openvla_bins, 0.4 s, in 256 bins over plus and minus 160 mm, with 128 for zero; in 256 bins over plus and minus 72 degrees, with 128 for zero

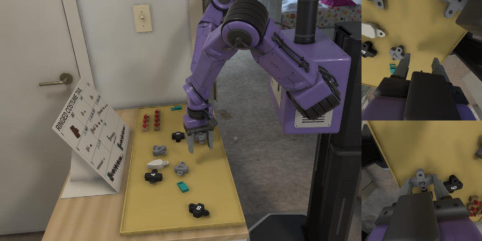R 77 53 1298, 8 87 48, -100 9 -1, 55. L 68 90 1161, 8 87 48, 96 -20 21, 59. Base. Camera 1500, -8 -87 -48

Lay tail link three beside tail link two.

128 129 138 128 128 128 115 128 128 128 128 128 128 160 128 128 128
